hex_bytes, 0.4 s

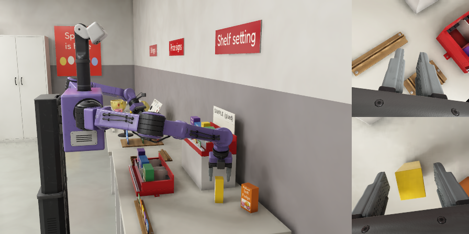R 192 519 1372, 2 95 30, 100 0 -5, 66. L -182 379 2005, 60 71 -37, -53 0 -85, 20. Base. Camera 628, 0 18 98, 100 0 0

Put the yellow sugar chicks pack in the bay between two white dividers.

7C18018D58008008004D2800800800800800800C84800800800
